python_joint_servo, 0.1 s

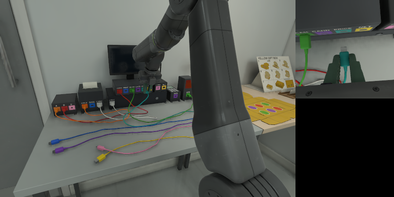R joints -5 35 74 -2 48 5, 679 -11 914, 37 1 -93, 3 -100 0, 15. Torso joints 330. Base. Camera -60 241 1195, 87 -31 -39, -32 -95 3
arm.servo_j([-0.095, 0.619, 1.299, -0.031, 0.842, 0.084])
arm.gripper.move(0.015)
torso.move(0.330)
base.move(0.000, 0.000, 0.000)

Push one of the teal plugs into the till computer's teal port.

arm.servo_j([-0.094, 0.641, 1.264, -0.029, 0.855, 0.081])
arm.gripper.move(0.000)
